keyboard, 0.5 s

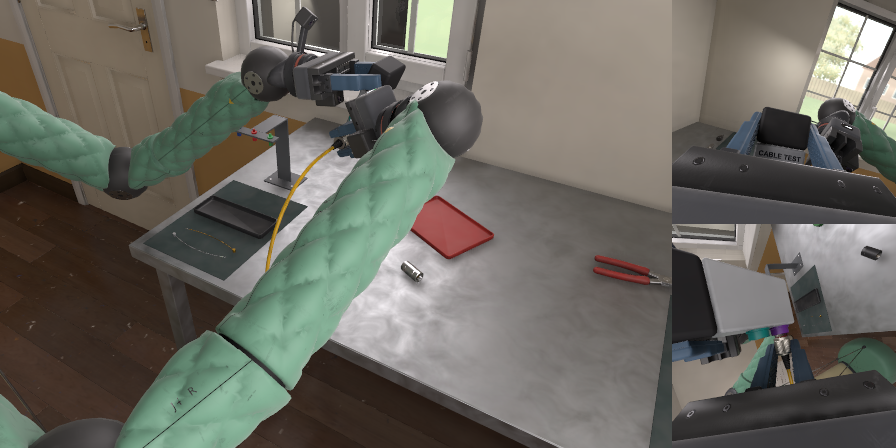R 11 370 701, -54 49 69, 39 87 -31, 20. L 69 288 748, 86 -17 -47, -49 -8 -87, 60. Camera 1578, 0 60 80, 100 0 0

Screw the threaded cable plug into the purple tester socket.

R> d2 f2 w1 i6 e1 j10 x20 L> x10
